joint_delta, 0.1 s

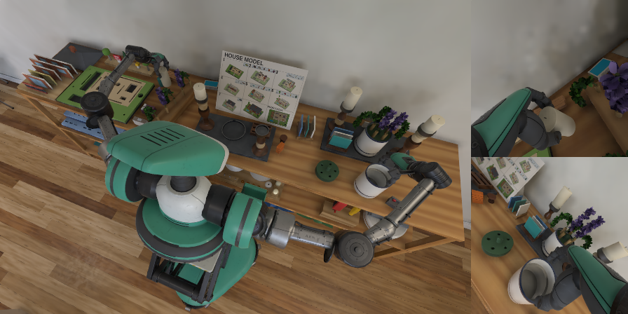R joints 143 93 -114 66 108 -78 -46, 455 -638 967, 1 0 -100, 94 33 1, 75, tips 15 2 124, 24 92 126, 6 92 125, -10 40 66, -22 39 60. L joints 121 59 -113 58 104 -52 -4, 674 486 935, 1 0 -100, -100 1 -1, 43, tips 15 -16 125, 24 -74 125, 6 -75 125, -9 -40 58, -21 -40 53. Torso joints 173. Base. Camera -128 -265 1815, 45 20 -87, 37 -93 -2

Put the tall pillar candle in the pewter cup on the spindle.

R500500500500500500500501t500500500m500501500l500500500 L579557500578476434513485t500484497i499509498m500507498r499499499l500500500 B500500500
